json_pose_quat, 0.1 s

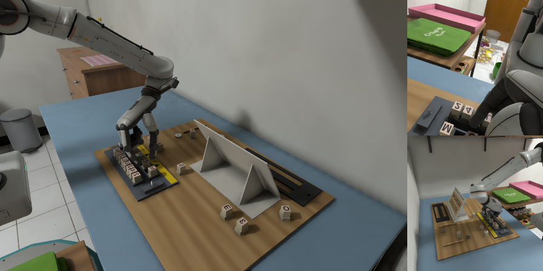R 517 -173 66, 0 -38 -93, -100 1 0, 13, tips 20 43 176, 22 91 178, 9 62 95, -14 58 87, -31 57 77. Base. Camera 295 -806 511, 51 71 -49, 81 -58 0
{"arm": {"position": [0.517, -0.173, 0.066], "rotation": [0.138, 0.692, -0.696, 0.135], "gripper": 0.013, "thumb": [0.020, 0.043, 0.176], "index": [0.022, 0.091, 0.178], "middle": [0.009, 0.062, 0.095], "ring": [-0.014, 0.058, 0.087], "little": [-0.031, 0.057, 0.077]}, "base": [0.000, 0.000, 0.000]}

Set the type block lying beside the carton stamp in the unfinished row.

{"arm": {"position": [0.517, -0.173, 0.069], "rotation": [0.139, 0.692, -0.696, 0.135], "gripper": 0.012, "thumb": [0.021, 0.042, 0.176], "index": [0.022, 0.090, 0.178], "middle": [0.009, 0.062, 0.099], "ring": [-0.014, 0.058, 0.090], "little": [-0.030, 0.057, 0.080]}}
